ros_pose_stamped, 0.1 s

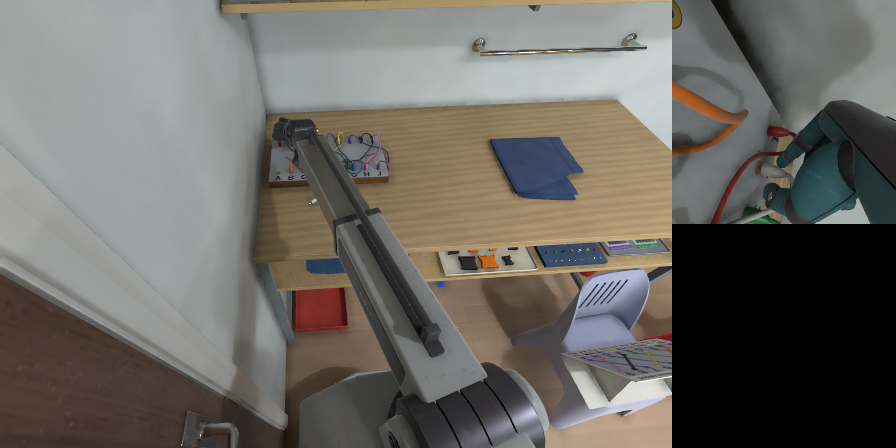R 946 248 887, 62 -30 -72, 43 90 -1, 4, tips 15 32 122, 16 66 123, 7 35 81, -9 30 74, -18 31 66. Base. Head -5 53. Camera 28 166 1606, 60 -5 -80, -8 -100 0
pose: {position: {x: 0.9465, y: 0.2475, z: 0.8873}, orientation: {x: 0.204, y: 0.905, z: -0.086, w: 0.364}}
gripper: {position: 0.0036}
thumb: {thumb_x: 0.0150, thumb_y: 0.0317, thumb_z: 0.1222}
index: {index_x: 0.0155, index_y: 0.0660, index_z: 0.1227}
middle: {middle_x: 0.0069, middle_y: 0.0345, middle_z: 0.0814}
ring: {ring_x: -0.0086, ring_y: 0.0302, ring_z: 0.0740}
little: {little_x: -0.0182, little_y: 0.0310, little_z: 0.0655}
base: {forward: 0.0000, left: 0.0000, turn_left: 0.000}
head: {pan: -0.081, tilt: 0.929}

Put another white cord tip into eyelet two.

pose: {position: {x: 0.9472, y: 0.2494, z: 0.8902}, orientation: {x: 0.206, y: 0.903, z: -0.082, w: 0.367}}
gripper: {position: 0.0035}
thumb: {thumb_x: 0.0148, thumb_y: 0.0313, thumb_z: 0.1225}
index: {index_x: 0.0154, index_y: 0.0640, index_z: 0.1218}
middle: {middle_x: 0.0059, middle_y: 0.0362, middle_z: 0.0859}
ring: {ring_x: -0.0085, ring_y: 0.0313, ring_z: 0.0768}
little: {little_x: -0.0181, little_y: 0.0325, little_z: 0.0681}
base: {forward: 0.0000, left: 0.0003, turn_left: 0.000}
